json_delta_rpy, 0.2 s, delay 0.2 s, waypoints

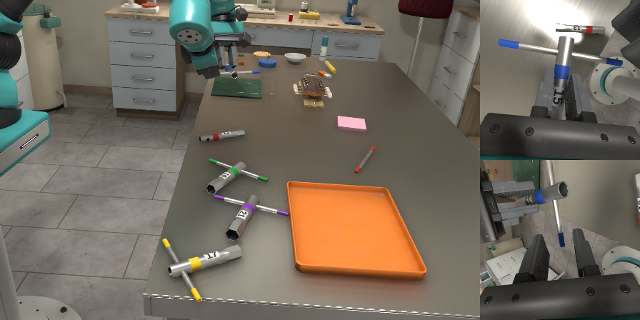R 631 178 174, 9 71 -70, 37 -68 -64, 33. L 660 268 159, 24 -46 -86, -89 -46 0, 18. Camera 847 -890 497, -10 88 -47, 99 15 6

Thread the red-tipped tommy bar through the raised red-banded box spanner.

{"right": {"position": {"x": 4.7, "y": -47.1, "z": -41.2}, "rotation": {"roll": -20.7, "pitch": 1.2, "yaw": 5.9}, "grip": 0.40}, "left": {"position": {"x": 56.6, "y": 3.9, "z": -23.5}, "rotation": {"roll": -0.2, "pitch": -0.2, "yaw": 0.5}, "grip": 0.00}}
